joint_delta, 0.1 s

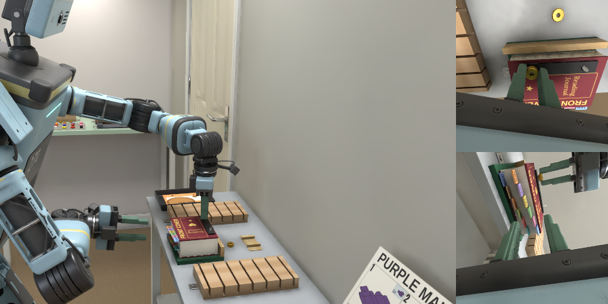R joints 52 12 -101 109 -54 -95 -1, 358 43 73, 98 15 -14, 14 3 99, 36. L joints 95 24 -85 83 75 -87 -129, 535 111 90, 0 0 -100, -14 -99 0, 19. Torso joints 453. Base. Camera 411 -1245 665, 13 95 -27, 99 -12 4

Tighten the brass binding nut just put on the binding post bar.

R499500500499500501501500 L514501477499515515228481 B500500500
